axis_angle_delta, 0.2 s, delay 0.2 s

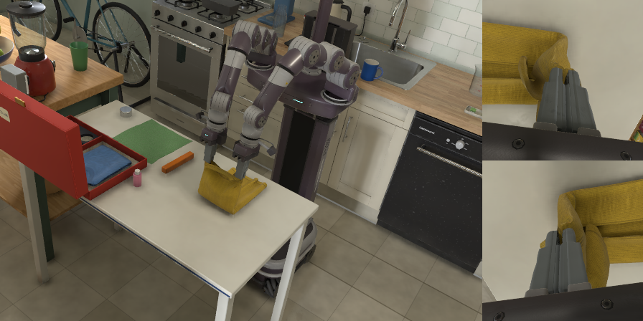R 581 -29 971, 17 0 -99, -99 0 -17, 4. L 577 113 973, 18 0 -98, 98 0 18, 4. Base. Camera 1801 858 2048, -70 -43 -58, -59 80 12

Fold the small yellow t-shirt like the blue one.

right position: -3.5 -0.2 -2.3; rotation: -0.03 -1.00 0.00 4.7; gripper: 0.0
left position: -3.4 -0.2 -2.3; rotation: 0.06 -1.00 0.06 4.3; gripper: 0.0
base: 0.0 0.0 0.0
